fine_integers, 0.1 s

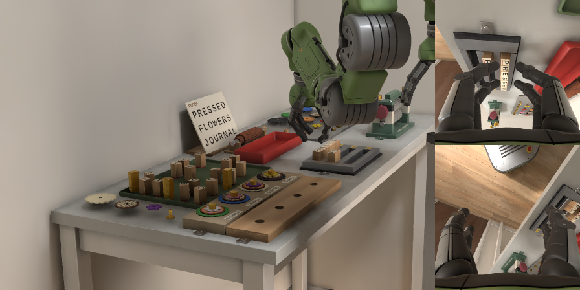R 341 -154 176, 0 0 -100, 34 94 0, 126, tips 18 -74 147, 18 74 147, -18 74 147, -18 -74 147. L 477 102 87, 24 -25 -94, 70 71 -1, 26, tips 18 21 146, 18 -21 146, -18 -21 146, -18 20 146. Base. Camera -1139 847 497, 93 -28 -24, -30 -95 -3
34081,-15426,17606,5494,30918,2,12610,1842,-7383,14668,1842,7364,14674,-1842,7364,14673,-1842,-7364,14673,47715,10164,8701,10714,26045,-1987,2628,1839,2081,14635,1842,-2148,14630,-1842,-2056,14631,-1842,2045,14624,0,0,0

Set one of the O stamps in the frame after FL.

34080,-15418,17613,5494,30916,-14,12610,1842,-7381,14669,1842,7362,14674,-1842,7362,14675,-1842,-7362,14675,48082,16700,8685,9795,26386,-1756,2606,1838,2133,14635,1842,-2181,14634,-1842,-2037,14633,-1842,1997,14624,-8,-8,0
